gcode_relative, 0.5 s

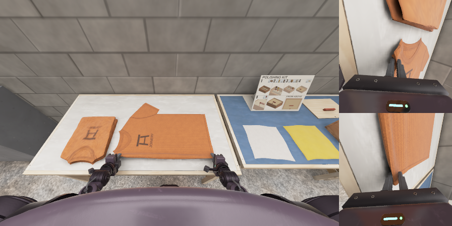R 356 -281 27, 71 0 -70, 70 0 71, 15. L 358 329 26, 71 0 -71, 71 0 71, 6. Base. Head 0 52. Camera 126 0 784, 61 0 -79, 0 -100 0

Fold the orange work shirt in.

T1 G91 G1 X-3.2 Y0.1 Z1.7 A0.0 B0.0 C0.0 S22.2
T2 G91 G1 X-2.7 Y0.3 Z0.8 A0.0 B0.0 C0.0 S21.5
